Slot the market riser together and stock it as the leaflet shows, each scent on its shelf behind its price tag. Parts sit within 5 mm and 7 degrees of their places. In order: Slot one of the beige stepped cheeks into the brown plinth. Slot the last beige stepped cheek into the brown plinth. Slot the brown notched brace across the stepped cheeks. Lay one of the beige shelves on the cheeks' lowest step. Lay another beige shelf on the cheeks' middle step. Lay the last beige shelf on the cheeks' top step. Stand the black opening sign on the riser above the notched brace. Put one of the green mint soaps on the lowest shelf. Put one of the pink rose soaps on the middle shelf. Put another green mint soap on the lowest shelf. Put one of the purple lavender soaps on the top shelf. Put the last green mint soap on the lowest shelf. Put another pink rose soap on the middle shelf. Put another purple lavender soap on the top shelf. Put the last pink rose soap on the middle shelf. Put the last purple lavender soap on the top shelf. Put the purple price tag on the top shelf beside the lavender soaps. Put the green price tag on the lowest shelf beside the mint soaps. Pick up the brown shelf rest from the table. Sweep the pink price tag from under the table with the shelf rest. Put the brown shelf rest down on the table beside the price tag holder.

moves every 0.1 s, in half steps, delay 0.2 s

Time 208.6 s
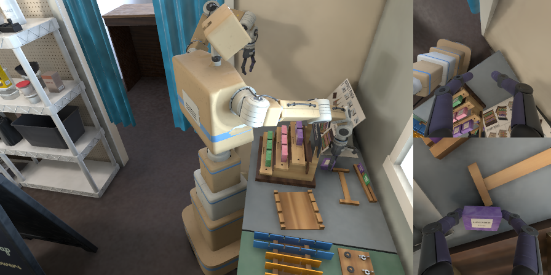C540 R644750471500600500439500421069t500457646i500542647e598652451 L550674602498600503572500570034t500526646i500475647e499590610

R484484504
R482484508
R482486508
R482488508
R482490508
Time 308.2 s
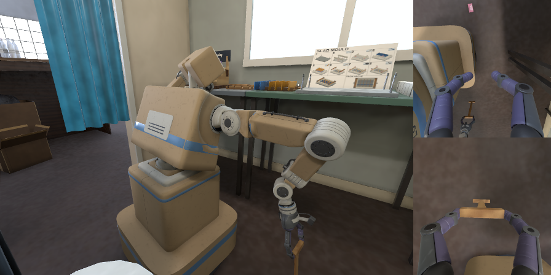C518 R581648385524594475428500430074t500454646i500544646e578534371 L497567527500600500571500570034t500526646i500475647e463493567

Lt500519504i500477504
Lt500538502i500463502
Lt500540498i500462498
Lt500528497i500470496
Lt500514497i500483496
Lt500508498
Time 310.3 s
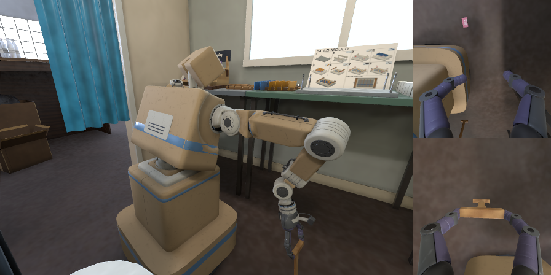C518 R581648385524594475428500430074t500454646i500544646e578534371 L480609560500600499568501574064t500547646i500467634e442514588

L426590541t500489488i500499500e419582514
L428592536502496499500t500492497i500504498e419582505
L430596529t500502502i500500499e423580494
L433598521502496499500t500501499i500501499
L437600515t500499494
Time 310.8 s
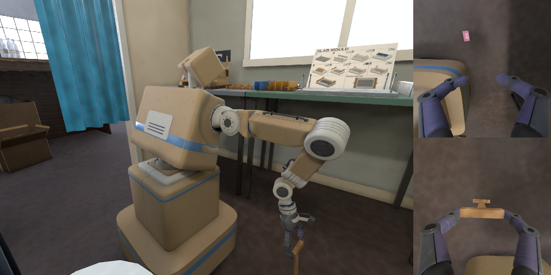C518 R581648385524594475428500430074t500454646i500544646e578534371 L460635571499600499565501576047t500532633i500469631e421535593

L441602506501496497500t500498497i500501500
L447602499t500498500i500505499e470562480
L453604492501496497500t500499499i500500501
L457604486t500498498i500502500
L461602480501498497500i500497501
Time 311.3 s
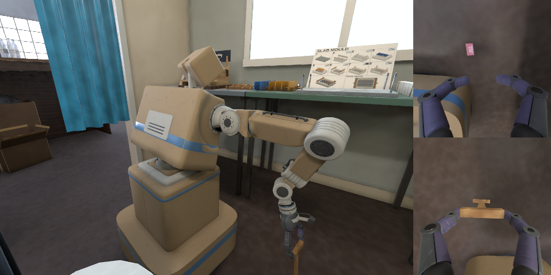C518 R581648385524594475428500430074t500454646i500544646e578534371 L443664574499600499563502578045t500533633i500471630e409553589

L464602477501498497500t500500499
L467598475501496497500
L468594477
L475574483501498497500
L484548487
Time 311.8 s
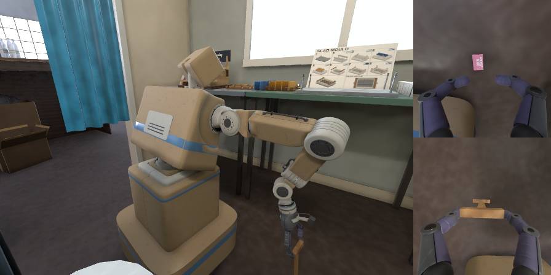C518 R581648385524594475428500430074t500454646i500544646e578534371 L431693569499600499561501579044t500531630i500470631e411571582

L492524492
hold
hold
hold
hold
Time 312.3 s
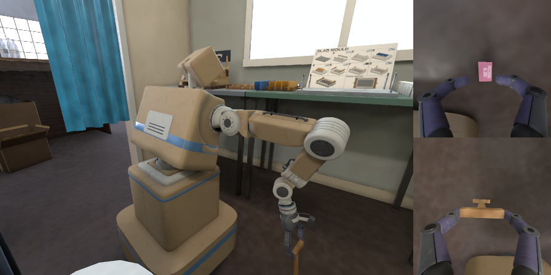C518 R581648385524594475428500430074t500454646i500544646e578534371 L427705566500600500560501580045t500531630i500470631e413581576

hold
L503498501
hold
L503498501
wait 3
L506512498
L511524495
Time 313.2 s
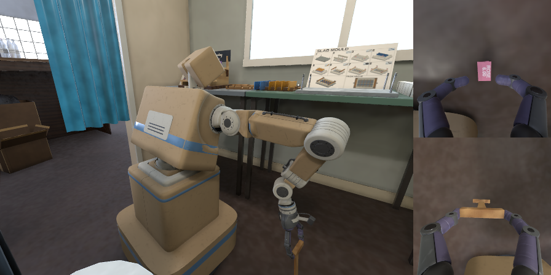C518 R581648385524594475428500430074t500454646i500544646e578534371 L427705567500600500560501580045t500531630i500470631e413581576

L513528494
L514528496502502499500
L509528496
L504526498
L502522499
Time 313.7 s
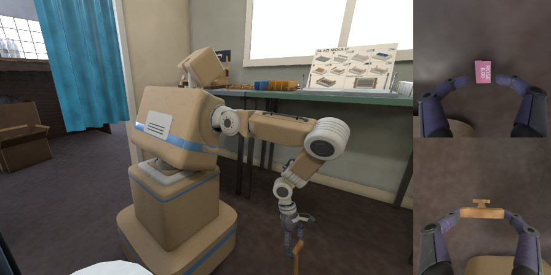C518 R581648385524594475428500430074t500454646i500544646e578534371 L430711566500600500560500580045t500531630i500470631e418586571

L500520500
L502516499
L500510500
L500504500
hold
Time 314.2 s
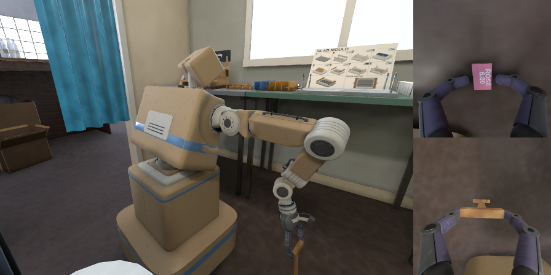C518 R581648385524594475428500430074t500454646i500544646e578534371 L431718566500600500561500579045t500531630i500470631e421592565

hold
Lt500493500i500504501
hold
hold
Li500505500
Lt500498501i500505501
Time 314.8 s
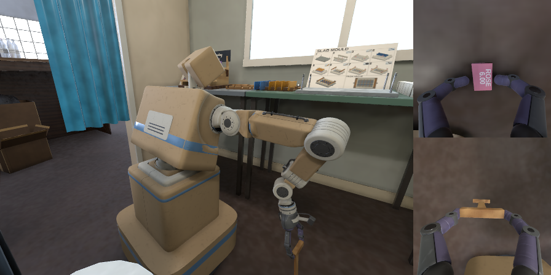C518 R581648385524594475428500430074t500454646i500544646e578535371 L431718565500600500561500579040t500527630i500470630e421592565

Lt500503500i500500501
Lt500500499i500503500
Lt500499499i500505499
hold
Lt500498500
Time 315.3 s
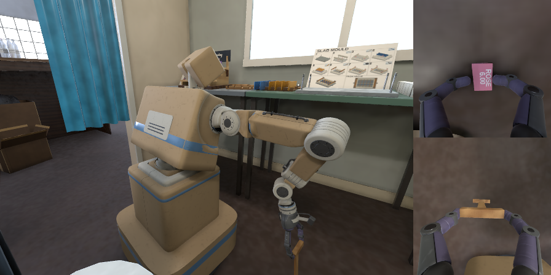C518 R581648385524594475428500430074t500454646i500544646e578534371 L431718565500600500561500579036t500526629i500473630e421592565

Lt500498500i500504499
Lt500498500
Lt500498500i500503500
Lt500498500
L499496498t500497500i500503500
L499494498
L498490501t500497499i500503499
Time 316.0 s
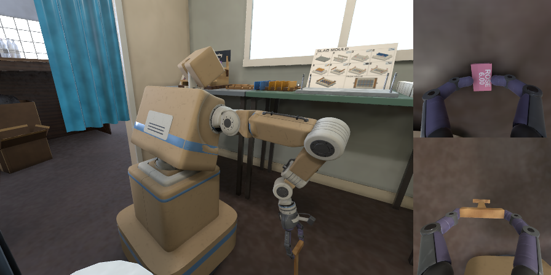C518 R581648385524594475428500430074t500454646i500544646e578534371 L431718566500600500561500579029t500523629i500478629e422593565

L499482503t500497499i500504499
L500480500
L499480498
L502478499t500497499i500505498
L500478500
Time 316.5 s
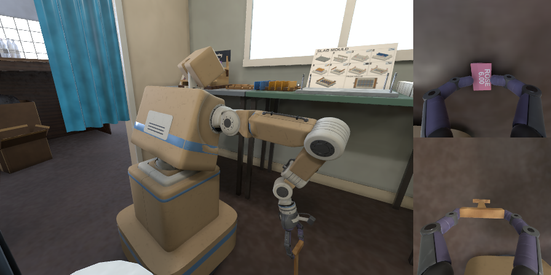C518 R581648385524594475428500430074t500454646i500544646e578534371 L430715566500600500561500579028t500522630i500478630e420590568

L500482500
hold
hold
L499498498
hold
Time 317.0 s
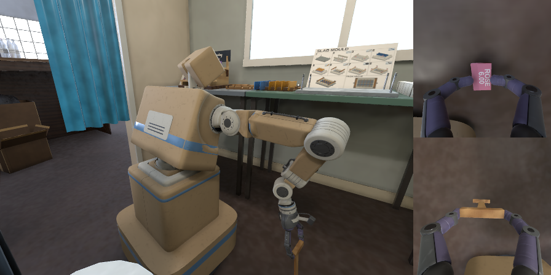C518 R581648385524594475428500430074t500454646i500544646e578534371 L431711566500600500561500579028t500522630i500478630e418586571

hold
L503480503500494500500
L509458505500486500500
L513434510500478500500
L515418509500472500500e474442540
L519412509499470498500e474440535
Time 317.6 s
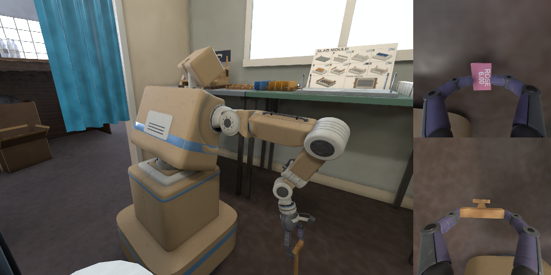C518 R581648385524594475428500430074t500454646i500544646e578534371 L432705566500600500555500584028t500522630i500478630e416583574

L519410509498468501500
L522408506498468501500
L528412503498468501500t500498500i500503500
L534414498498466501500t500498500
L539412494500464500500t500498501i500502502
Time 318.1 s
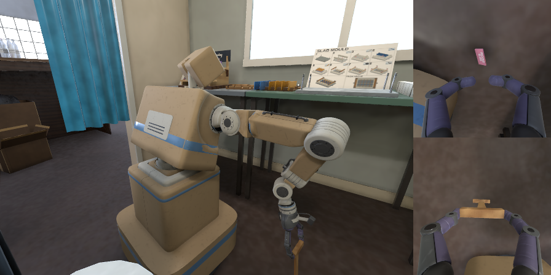C518 R581648385524594475428500430074t500454646i500544646e578534371 L437681568500600501528499596021t500519629i500482628e407567583

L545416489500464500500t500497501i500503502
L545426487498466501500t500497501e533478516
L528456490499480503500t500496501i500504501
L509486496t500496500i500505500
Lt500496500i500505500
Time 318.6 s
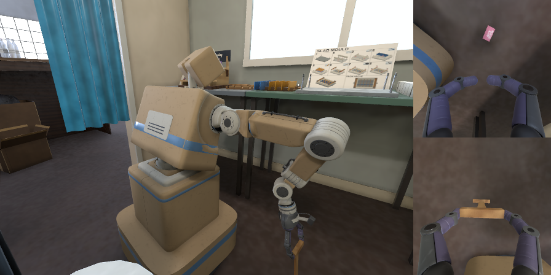C518 R581648385524594475428500430074t500454646i500544646e578534371 L449659566501600500497500600014t500515630i500485630e408558587

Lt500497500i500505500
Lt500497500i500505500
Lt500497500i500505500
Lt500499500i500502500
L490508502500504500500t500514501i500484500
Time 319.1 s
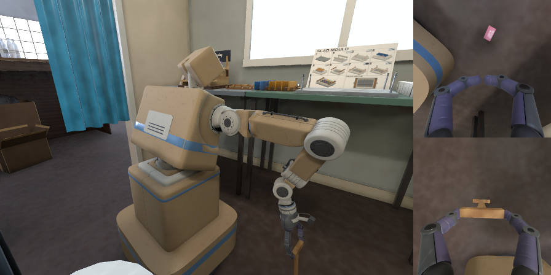C518 R581648385524594475428500430074t500454646i500544646e578534371 L449659566499600500497500600002t500510630i500492631e410558588

L477522508500508500500t500522501i500476500
L463540514499514498500
L452554519499520498500
L448562521502522499500
L452564519502524499500
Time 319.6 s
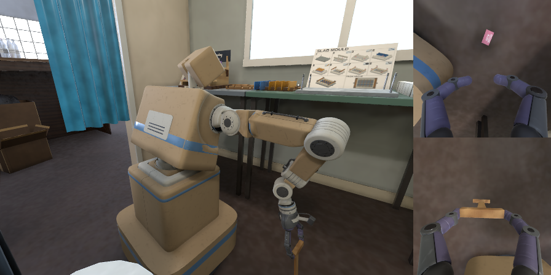C518 R581648385524594475428500430074t500454646i500544646e578534371 L443666568499600500505500600040t500530631i500473631e407559586

L459566516501522497500
L464570513499522498500t500500499
L472570510499522498500
L479568507502520499500e527542486
L483568505502518499500e534546483
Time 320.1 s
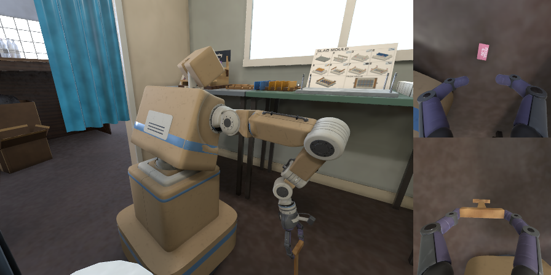C518 R581648385524594475428500430074t500454646i500544646e578534371 L432685573500600499526501596045t500531631i500470631e404566582

L487566506502518499500
L491560504502516499500
L492552501502514499500
L494532501502508499500
L498512501
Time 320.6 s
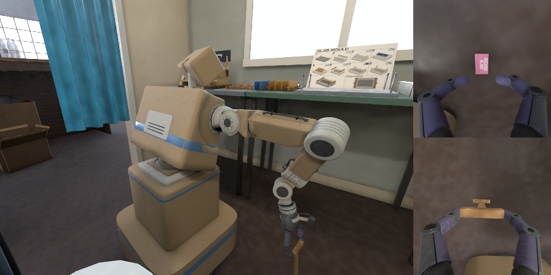C518 R581648385524594475428500430074t500454646i500544646e578534371 L428704574500600500542500591045t500531630i500469631e412578577

hold
L500498500500500500500
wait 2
L500506500
L500518500
L499524498
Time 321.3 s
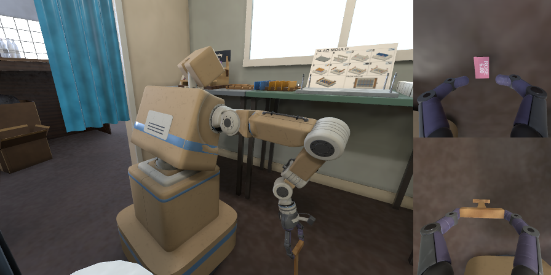C518 R581648385524594475428500430074t500454646i500544646e578534371 L428707574500600500545500590045t500531630i500469631e414582574

L499526498
L500526500
L500522500
L500518500
L499514498
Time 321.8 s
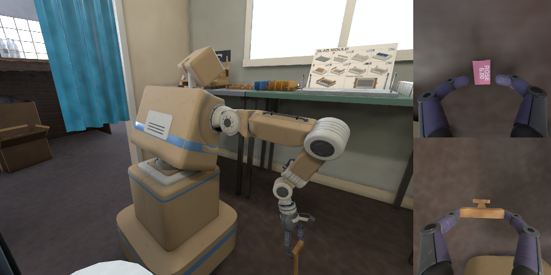C518 R581648385524594475428500430074t500454646i500544646e578534371 L427714574500600500544500590045t500531630i500469631e418588569

L500512500
L498510501
L500506500
hold
hold
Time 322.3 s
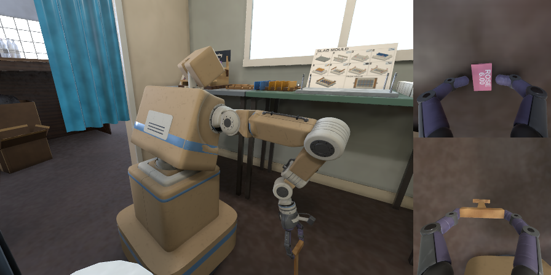C518 R581648385524594475428500430074t500454646i500544646e578534371 L427718574500600500544500590045t500531630i500469630e421593564

Lt500493501i500504501
hold
L499502498
hold
hold
Li500505501
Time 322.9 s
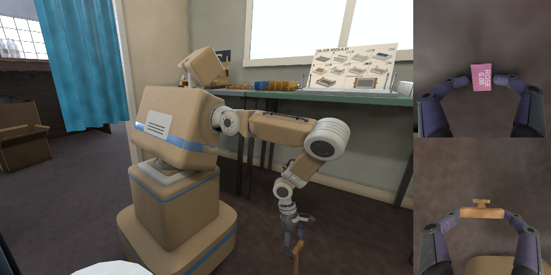C518 R581648385524594475428500430074t500454646i500544646e578535371 L427718574500600500544500590041t500527630i500469630e421593564

Lt500501500i500502500
Lt500498499i500506499
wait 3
Lt500497500i500503500
hold
hold
Lt500497500i500502500
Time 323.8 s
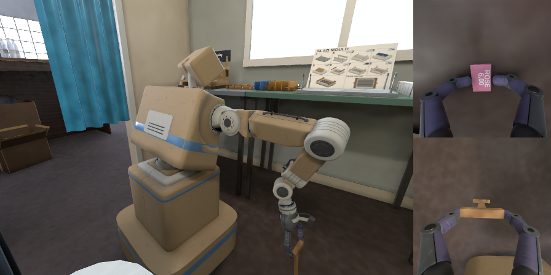C518 R581648385524594475428500430074t500454646i500544646e578534371 L427719574500600500544500590034t500525629i500475629e421593563

L499496498i500502500
L499492498i500502500
L500486500t500498500i500502500
L500480500t500498500i500503500
L500478500
L500480500t500497500
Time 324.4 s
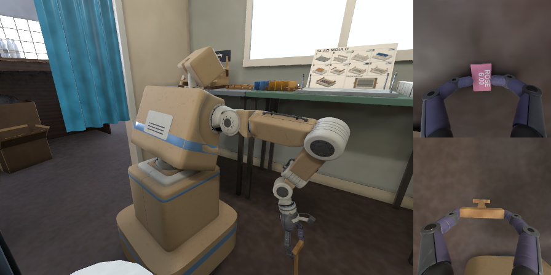C518 R581648385524594475428500430074t500454646i500544646e578534371 L427717574500600500544500590029t500522629i500477629e420592565

L499480498i500504499
L499478498
L500478500t500497499
L500480500
L500482500
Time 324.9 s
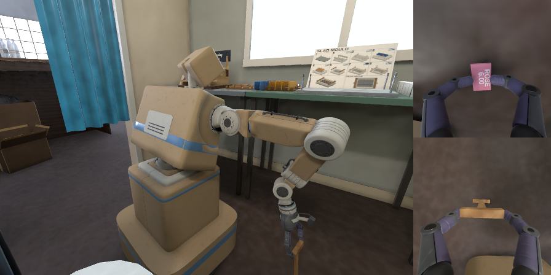C518 R581648385524594475428500430074t500454646i500544646e578534371 L427712574500600500544500590028t500522630i500477630e416586571

L500482500
hold
hold
L500498500
hold
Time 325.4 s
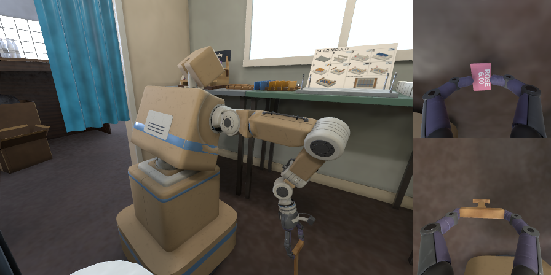C518 R581648385524594475428500430074t500454646i500544646e578534371 L427708574500600500544500590028t500522630i500477630e414583574

hold
L498498501
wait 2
L499496498
L497488499t500495497i500507497
L498480501t500494497i500509497
L500476500
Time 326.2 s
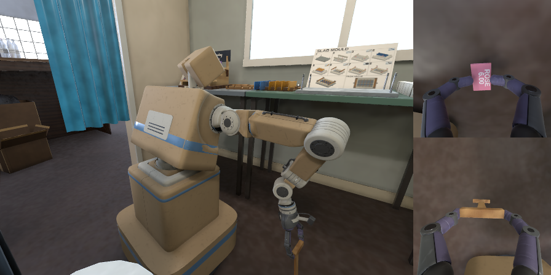C518 R581648385524594475428500430074t500454646i500544646e578534371 L427708574500600500544500590028t500522630i500477630e414583574

L500474500
L503466501500498500500i500509496
L506458504500494500500e490468522
L513446501500488500500e488460523
L519438503500482500500
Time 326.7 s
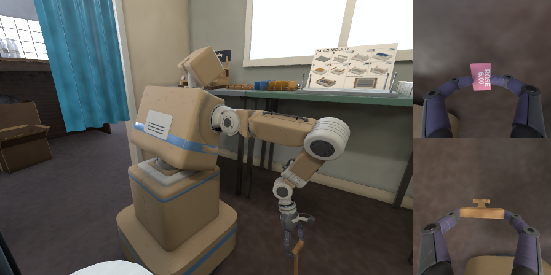C518 R581648385524594475428500430074t500454646i500544646e578534371 L427701574500600500544500590028t500521630i500477630e410577577

L521434504498478501500
L525432502497478499500
L526434500500478500500
L530434498500478500500
L533434496498476501500
